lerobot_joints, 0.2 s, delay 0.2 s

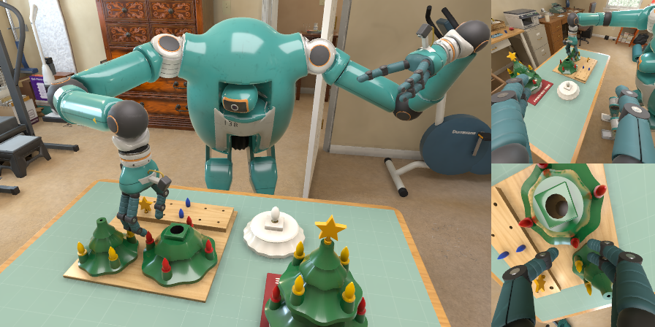R joints 83 64 -50 95 80 -93 81, 551 -245 102, 3 3 -100, 83 -56 1, 43, tips 0 -31 146, 12 29 147, -12 29 147. L joints 43 63 34 107 -56 95 -127, 428 290 365, 19 -89 -40, -98 -19 -4, 126, tips 0 75 145, 12 -74 147, -12 -74 147. Torso joints 385. Base. Camera 1129 -82 553, -87 8 -48, 8 100 1
{"right_j1.pos": 83.2, "right_j2.pos": 64.0, "right_j3.pos": -49.7, "right_j4.pos": 95.1, "right_j5.pos": 80.3, "right_j6.pos": -93.1, "right_j7.pos": 81.3, "right_grip.pos": 34, "right_thumb_x.pos": 0.0, "right_thumb_y.pos": -31.1, "right_thumb_z.pos": 145.8, "right_index_x.pos": 11.5, "right_index_y.pos": 29.2, "right_index_z.pos": 147.3, "right_middle_x.pos": -11.5, "right_middle_y.pos": 29.4, "right_middle_z.pos": 147.2, "left_j1.pos": 42.9, "left_j2.pos": 62.6, "left_j3.pos": 33.7, "left_j4.pos": 106.9, "left_j5.pos": -56.3, "left_j6.pos": 95.4, "left_j7.pos": -126.6, "left_grip.pos": 100, "left_thumb_x.pos": 0.0, "left_thumb_y.pos": 75.2, "left_thumb_z.pos": 145.4, "left_index_x.pos": 11.5, "left_index_y.pos": -74.1, "left_index_z.pos": 146.5, "left_middle_x.pos": -11.5, "left_middle_y.pos": -74.1, "left_middle_z.pos": 146.5, "t1.pos": 385.4, "forward.pos": 0.0, "left.pos": 0.0, "turn_left.pos": 0.0}

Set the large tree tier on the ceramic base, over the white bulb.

{"right_j1.pos": 82.2, "right_j2.pos": 65.3, "right_j3.pos": -47.4, "right_j4.pos": 97.7, "right_j5.pos": 80.5, "right_j6.pos": -90.7, "right_j7.pos": 84.9, "right_grip.pos": 91, "right_thumb_x.pos": 0.0, "right_thumb_y.pos": -66.3, "right_thumb_z.pos": 145.9, "right_index_x.pos": 11.5, "right_index_y.pos": 66.5, "right_index_z.pos": 146.5, "right_middle_x.pos": -11.5, "right_middle_y.pos": 65.4, "right_middle_z.pos": 146.4, "left_j1.pos": 42.9, "left_j2.pos": 62.6, "left_j3.pos": 33.7, "left_j4.pos": 106.9, "left_j5.pos": -56.3, "left_j6.pos": 95.4, "left_j7.pos": -126.6, "left_grip.pos": 100, "left_thumb_x.pos": 0.0, "left_thumb_y.pos": 75.2, "left_thumb_z.pos": 145.4, "left_index_x.pos": 11.5, "left_index_y.pos": -74.1, "left_index_z.pos": 146.5, "left_middle_x.pos": -11.5, "left_middle_y.pos": -74.1, "left_middle_z.pos": 146.5, "t1.pos": 385.4, "forward.pos": 0.0, "left.pos": 0.0, "turn_left.pos": 0.0}
